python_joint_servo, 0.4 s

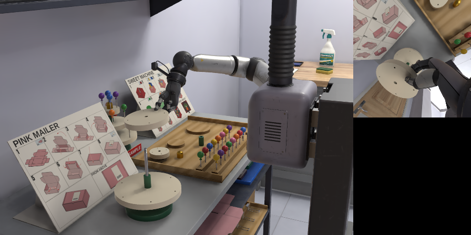R joints 96 62 98 114 121 66 -35, 444 -30 291, 8 98 -20, -2 -20 -98, 12, tips 14 37 103, 20 62 105, 6 62 105, -8 36 47. Torso joints 830. Base. Camera -163 1025 676, 43 -84 -32, -90 -44 -3
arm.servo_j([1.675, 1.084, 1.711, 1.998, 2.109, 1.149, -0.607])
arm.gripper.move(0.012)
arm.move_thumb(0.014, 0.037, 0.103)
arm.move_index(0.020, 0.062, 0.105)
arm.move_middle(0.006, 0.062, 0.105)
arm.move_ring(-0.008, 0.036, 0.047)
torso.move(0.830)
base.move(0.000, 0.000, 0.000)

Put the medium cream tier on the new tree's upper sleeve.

arm.servo_j([1.632, 0.896, 1.689, 1.919, 2.139, 1.147, -0.734])
arm.gripper.move(0.000)
arm.move_thumb(0.014, 0.060, 0.091)
arm.move_index(0.019, 0.051, 0.102)
arm.move_middle(0.005, 0.047, 0.100)
